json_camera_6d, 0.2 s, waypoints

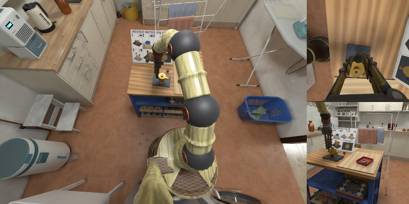R 31 -255 1030, -1 40 91, -5 -91 40, 35. Camera 956, 0 -41 -91
{"arm": {"position": [0.031, -0.255, 1.030], "rotation": [-0.999, 0.039, -0.023, -0.046, -0.914, 0.403], "gripper": 0.035}}

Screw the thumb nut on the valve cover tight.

{"arm": {"position": [0.031, -0.255, 1.031], "rotation": [-0.847, 0.485, -0.218, -0.532, -0.778, 0.335], "gripper": 0.035}}
